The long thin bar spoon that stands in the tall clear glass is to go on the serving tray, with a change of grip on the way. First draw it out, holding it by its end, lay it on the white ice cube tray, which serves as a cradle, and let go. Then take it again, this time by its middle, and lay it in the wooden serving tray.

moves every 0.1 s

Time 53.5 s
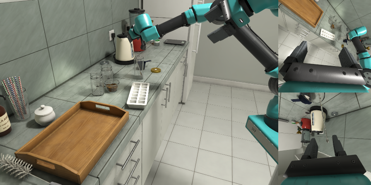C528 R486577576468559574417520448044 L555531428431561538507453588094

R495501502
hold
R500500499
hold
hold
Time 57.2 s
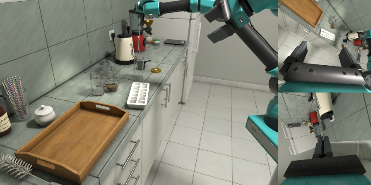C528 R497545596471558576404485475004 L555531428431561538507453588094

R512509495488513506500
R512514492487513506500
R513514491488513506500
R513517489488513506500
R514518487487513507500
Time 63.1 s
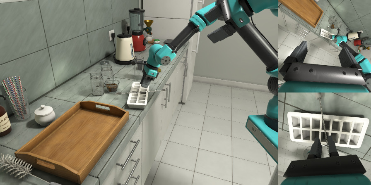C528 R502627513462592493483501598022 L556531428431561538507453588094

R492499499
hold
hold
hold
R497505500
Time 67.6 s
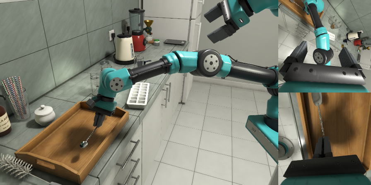C528 R456630420471590467406478525003 L556531428431561538507453588094

R496531496
R497520498
R499509499
hold
hold
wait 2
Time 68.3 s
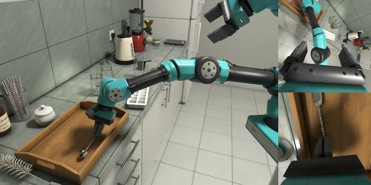C528 R455637419470590467406478525003 L555531428431561538507453588094

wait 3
R500503500
R500506500
R500507500
R500506500500500500512
hold
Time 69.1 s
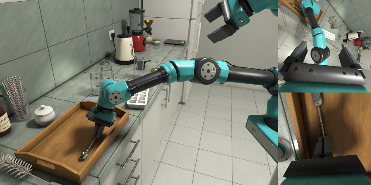C528 R455640419470590467406478525007 L555531428431561538507453588094

hold
hold
R500499500
R501493502
R501485504
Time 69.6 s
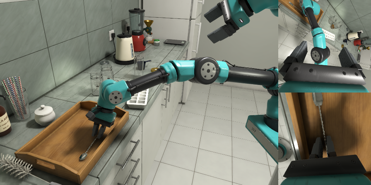C528 R455639420470590467406478525015 L555531428431561538507453588094

R502475507
R505467510500500500540
R510461512500500500540
R516458511500500500540
R523460510500500500540
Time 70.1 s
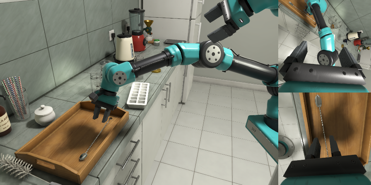C528 R459621425470590467406478526033 L555531428431561538507453588094

R528463509500500500540
R528468507500500500540
R525473505500500500540
R518480504500500499533
R511487503
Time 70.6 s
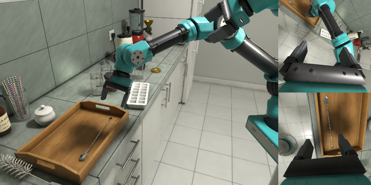C528 R473604429470590467406478526078 L556531428431561538507453588094

R505494501
hold
R500501500
hold
hold
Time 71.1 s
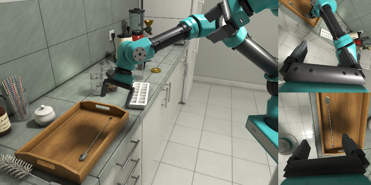C528 R474603429470590467406478526093 L555531428431561538507453588094

hold
hold
hold
hold
hold
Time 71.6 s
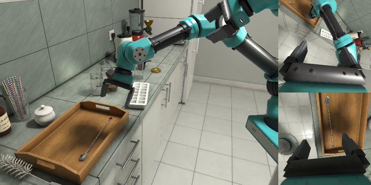C528 R474603429470590467406478526093 L555531428431561538507453588094

done
